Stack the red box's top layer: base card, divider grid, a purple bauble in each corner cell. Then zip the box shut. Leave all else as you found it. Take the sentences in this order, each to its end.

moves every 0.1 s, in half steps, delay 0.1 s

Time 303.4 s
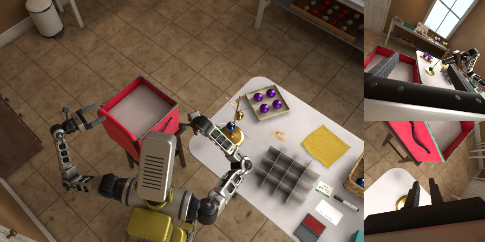C560 R504882463476584549469445578022e562880406 L392851466583507556555469422110e352907395

R587548430482526490500e574486428
R589548432481528492500e563486427
R590548435483528493500e556494423
R590548435481528492504
R593548438482528490500
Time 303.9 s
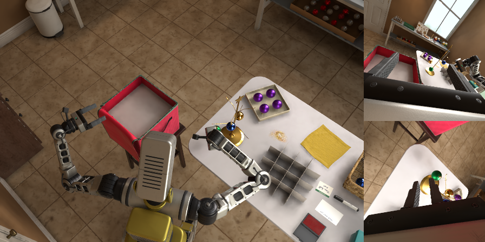C560 R527895446493591540487460590025e580877387 L392851466583507556555469422110e352907395

R596546445482528490500
R600546452484528491500
R602546457484528491500
R604544464482528490500
R607542471482528490500
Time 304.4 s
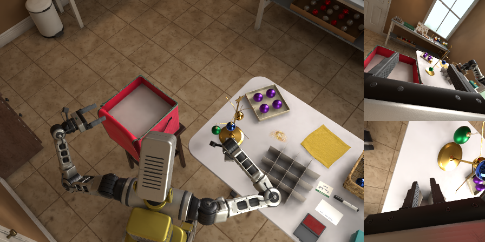C560 R553907432509596525508474596026e589877366 L392851466583507556555469422110e352907395

R608542480484526491500
R608540486484526491500
R609538493484526491500
R610536495486526492500
R611536499486526492500
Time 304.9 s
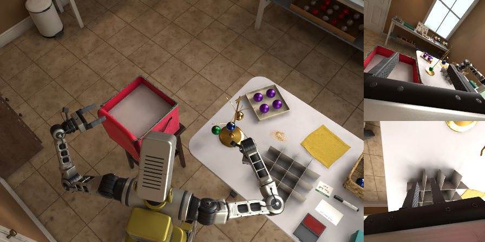C560 R582918428520598506530488594026e591876357 L392851466583507556555469422110e352907395

R610536503486526492500
R609536505486524492500
R608534507486524492504
R608532507486524492500
R602530509486524492500
